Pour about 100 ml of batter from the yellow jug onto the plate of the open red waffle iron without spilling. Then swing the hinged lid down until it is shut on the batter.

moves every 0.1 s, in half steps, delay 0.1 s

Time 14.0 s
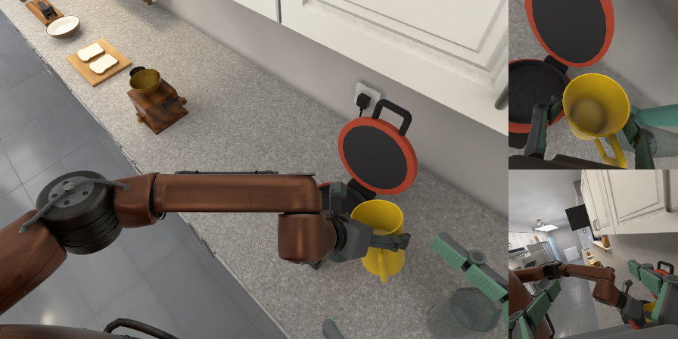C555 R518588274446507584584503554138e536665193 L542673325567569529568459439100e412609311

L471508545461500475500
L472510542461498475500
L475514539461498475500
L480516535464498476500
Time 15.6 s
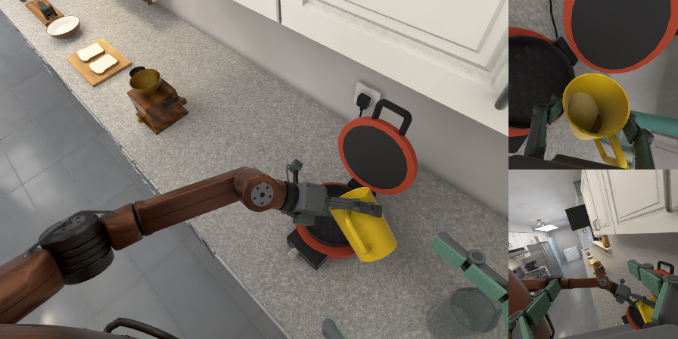C555 R518588274446507584584503554138e536665193 L535679338584555502552422466100e398634307

L497496497
hold
hold
hold
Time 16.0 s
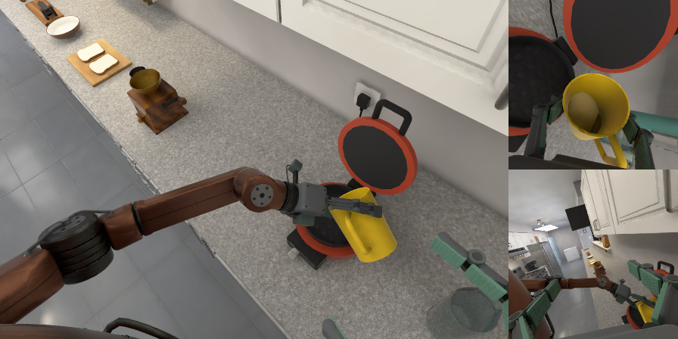C555 R518588274446507584584503554138e536665193 L535678337584555502552422466100e398634307

hold
L498498501497500497500
L498500501494500496500
L498502501491500493500
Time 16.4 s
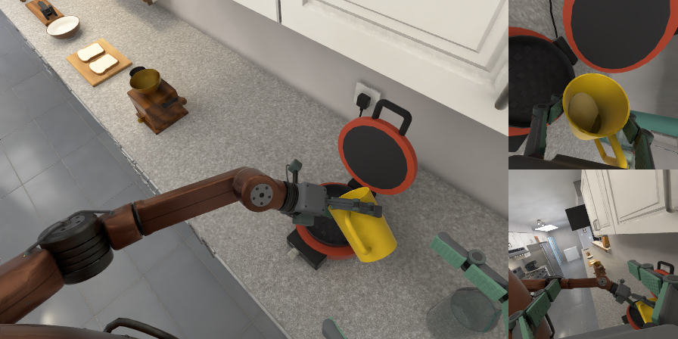C555 R518588274446507584584503554138e536665193 L535679337584554502552421466100e398635307

L498502501487500490500
L499502503484500487500
L498504505482500488500
L498504505482500488500
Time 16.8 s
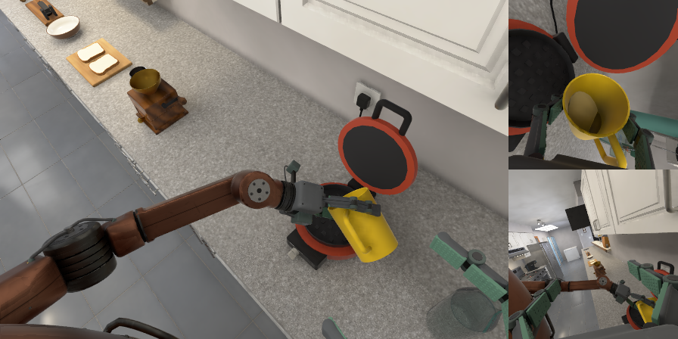C555 R518588274446507584584503554138e536665193 L535679338587550497547416472100e398639303

L497506503482500488500
L497504503485500489500
L497504503485500491500
L497502503488498492500
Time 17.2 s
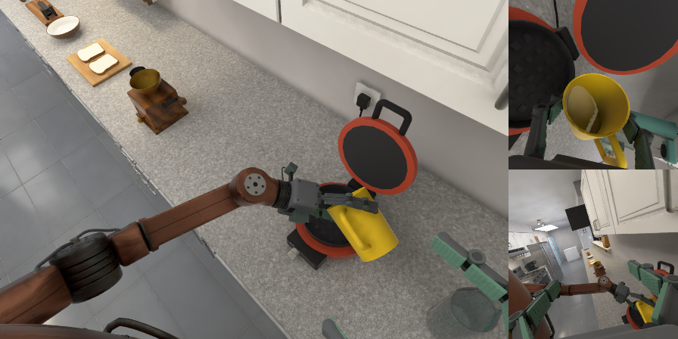C555 R518588274446507584584503554138e536665193 L534680339589544493542412480100e400642300

L498502501489500494500
L496502502491500493500
L496500502491500495500
L496500502491500495500
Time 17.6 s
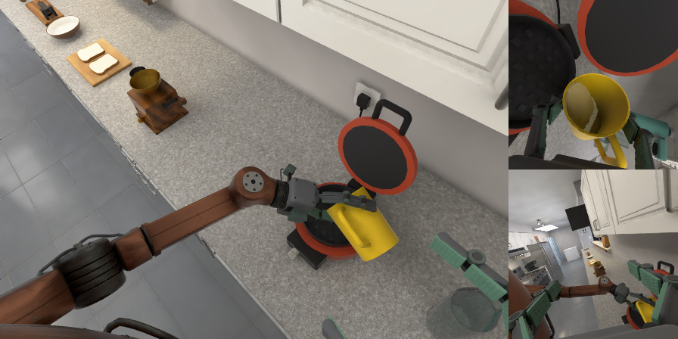C555 R518588274446507584584503554138e536665193 L534681339591541491539409485100e402644298

L498498501491500495500
L498498501491500495500
L497498503491500495500
L496498502491500495500
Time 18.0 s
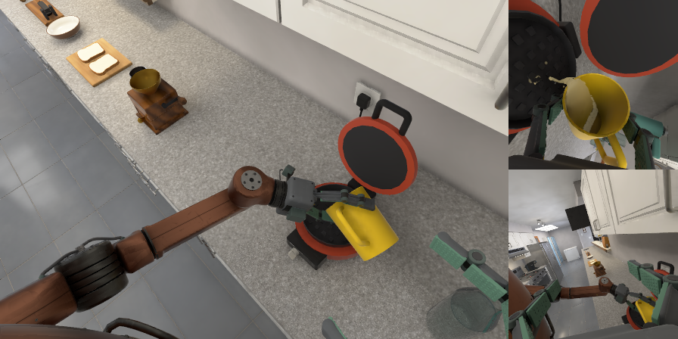C555 R518588274446507584584503554138e536665193 L534681339592539489537408489100e402644297

L496498502493500494500
L496498502493500494500
L498498501494500496500
L498498501494500496500
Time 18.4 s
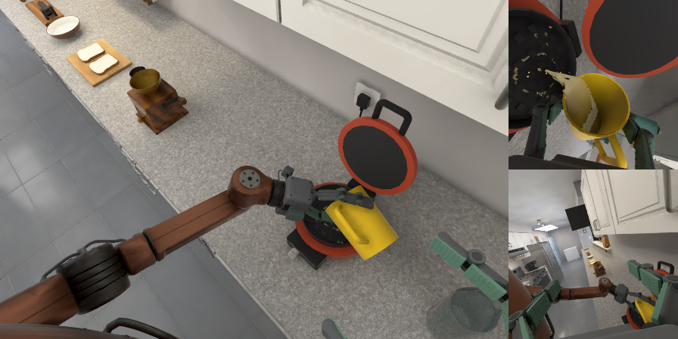C555 R518588274446507584584503554138e536665193 L534681340593535487535406493100e404644296

L498500501495500498500
hold
hold
hold
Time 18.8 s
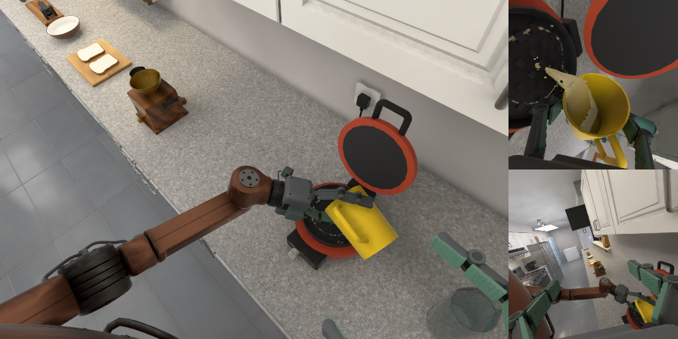C555 R518588274446507584584503554138e536665193 L534681340593534487534406495100e404644296

hold
hold
hold
hold
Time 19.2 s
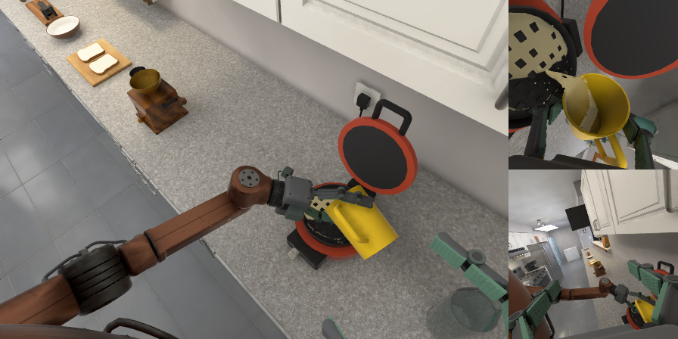C555 R518588274446507584584503554138e536665193 L534681340593534487534406495100e404644296

hold
hold
hold
hold
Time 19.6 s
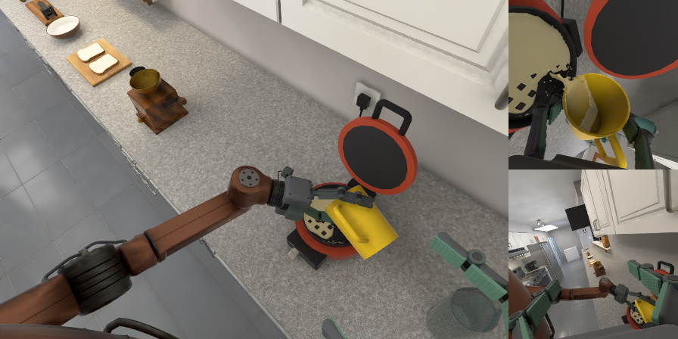C555 R518588274446507584584503554138e536665193 L534681340593534487534406495100e404644296

hold
hold
hold
hold
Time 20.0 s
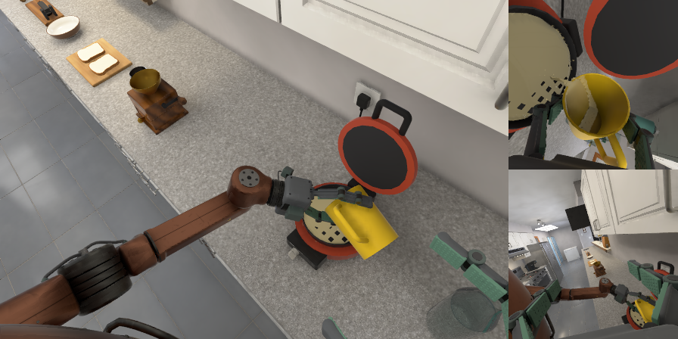C555 R518588274446507584584503554138e536665193 L534681340593534487534406495100e404644296

hold
hold
hold
hold
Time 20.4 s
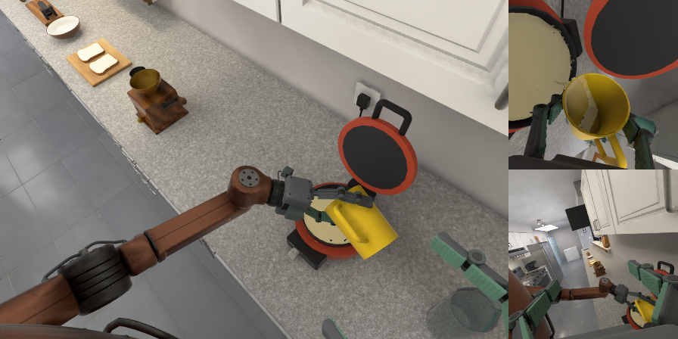C555 R518588274446507584584503554138e536665193 L534681340593534487534406495100e404644296

hold
L500496500500500500500
L499496498503498501500
L501494497509498505500
